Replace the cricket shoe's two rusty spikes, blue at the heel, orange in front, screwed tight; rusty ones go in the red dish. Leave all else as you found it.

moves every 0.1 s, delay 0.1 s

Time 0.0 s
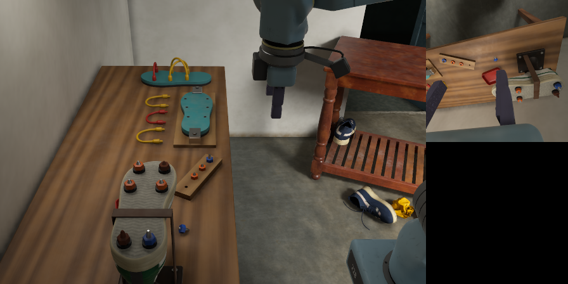C535 R526595406501600500499500400072e605534391

hold
R491503500500508500500
R476506500500521500488
R466509502500532500500
R465511506500539500481
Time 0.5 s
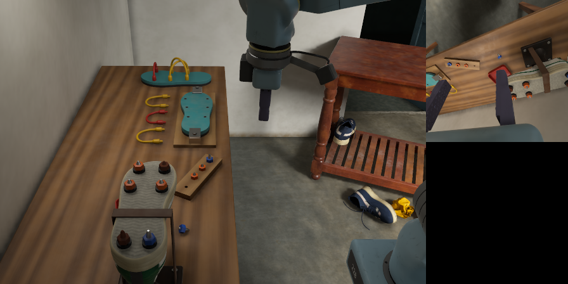C535 R517598406501600500471500404060e596534392

R468512509500542500500
R471512510500543500481
R475510510500544501500
R479510510500544501485
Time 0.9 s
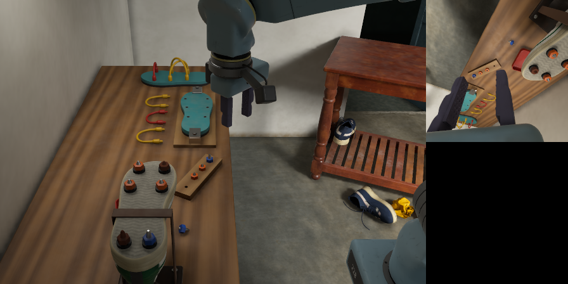C535 R505603410501600500418500443035e583537394

R482510508500544500500
R484510506500544500500
R484509504500543501500
R482509503500543501500
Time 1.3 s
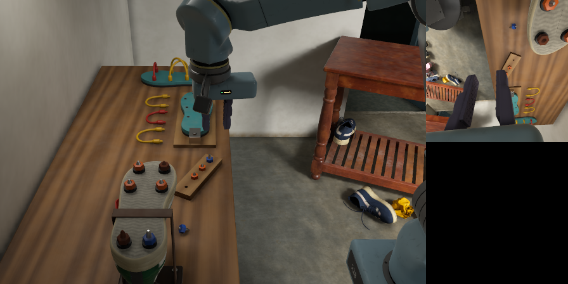C535 R497607413500600500400500506025e574539394

R481509504500544500500
R482510503500544500500
R482510503500543500500
R481511502500544501500
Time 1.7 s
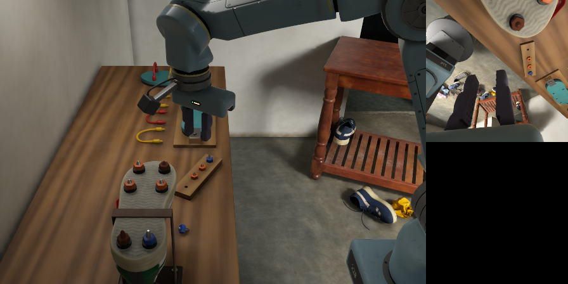C535 R489611414501600500425501566025e565543393

R481512501500544501500
R481513500500544501500
R482515500500540500500
R484515500500533500500
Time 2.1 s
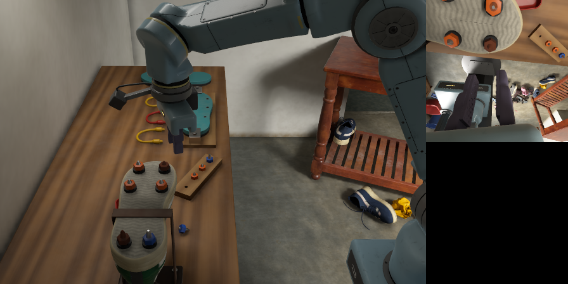C535 R480617415501600500481500598025e555548389

R489511499500522501500
R496505499500509501500
hold
hold
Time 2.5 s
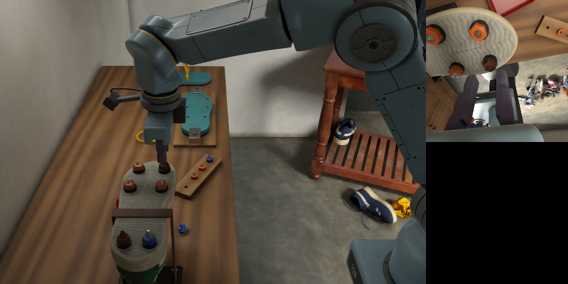C535 R478620415500600500501500600025e552550388

R500501500
R501507501
R501513501
R500513501
R500511500
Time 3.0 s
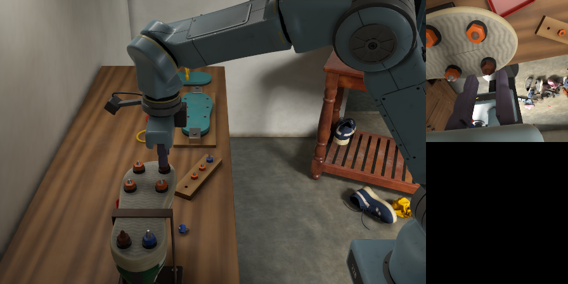C535 R478624415500600500500500600025e551550388

R500509500
R500506499500500500493
R500502498
R500500497500500500475
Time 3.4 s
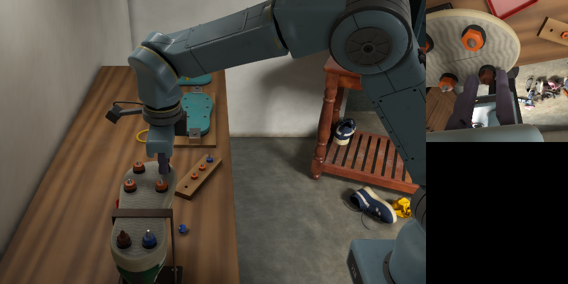C535 R478627415500600500500500600022e550551388

R500500498
R500500500
hold
R500500500500498500500
